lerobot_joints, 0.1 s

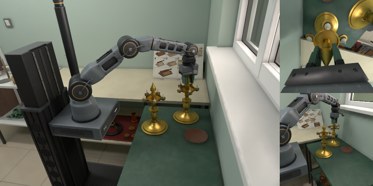R joints -28 50 56 0 74 -92, 587 279 257, 0 0 -100, -87 -50 0, 33. Torso joints 486. Base. Camera 579 -804 757, -22 85 -47, 97 22 -6
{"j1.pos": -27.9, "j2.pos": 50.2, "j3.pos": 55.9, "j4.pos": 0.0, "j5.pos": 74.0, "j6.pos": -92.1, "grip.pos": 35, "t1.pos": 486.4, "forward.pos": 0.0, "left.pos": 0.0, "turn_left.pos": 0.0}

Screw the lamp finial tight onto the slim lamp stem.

{"j1.pos": -27.9, "j2.pos": 50.2, "j3.pos": 55.8, "j4.pos": 0.0, "j5.pos": 74.0, "j6.pos": -73.8, "grip.pos": 25, "t1.pos": 486.4, "forward.pos": 0.0, "left.pos": 0.0, "turn_left.pos": 0.0}
